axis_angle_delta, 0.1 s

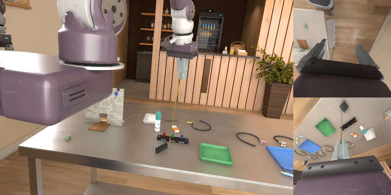R 472 -329 315, 24 -7 -97, 31 95 1, 1. L 354 395 293, 0 0 -100, 0 100 0, 94. Camera -355 -421 439, 93 25 -26, 28 -96 7

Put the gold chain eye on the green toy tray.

right position: 1.2 -3.2 -2.3; rotation: -0.13 -0.10 -0.99 4.1; gripper: 0.3
left position: 0.0 0.0 0.0
